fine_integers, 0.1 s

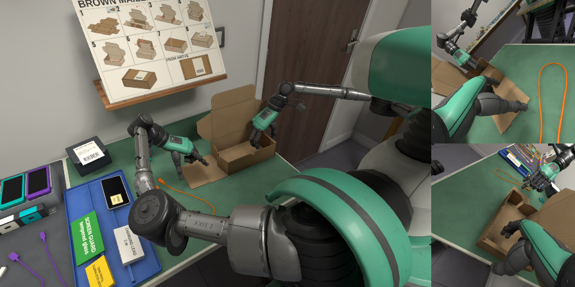R 503 -108 898, -2 -12 -99, 5 99 -12, 66, tips 15 6 125, 23 87 126, 6 87 125, -10 40 66, -21 39 59. L 524 220 908, -5 -10 -99, 38 92 -11, 45, tips 54 -21 123, 16 -113 120, 6 -48 92, -11 -47 93, -32 -50 92. Base. Camera -32 432 1502, 66 -39 -64, -52 -86 -2
50261,-10776,89821,-745,-31156,1942,6623,1529,577,12475,2349,8703,12551,637,8697,12539,-959,4017,6617,-2116,3858,5911,52393,22015,90807,-6129,-30448,1623,4450,5369,-2098,12347,1567,-11342,12043,560,-4754,9226,-1128,-4668,9342,-3166,-5004,9226,0,0,0

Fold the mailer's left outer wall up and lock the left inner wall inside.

50255,-10791,89847,-745,-31156,1942,6626,1537,587,12478,2343,8683,12488,632,8631,12478,-961,4015,6626,-2094,3862,5919,52389,22012,90813,-6128,-30447,1625,6962,1984,1090,12347,1545,-10605,12354,611,-4315,7830,-969,-3985,7068,-2184,-3821,6165,-1,0,0
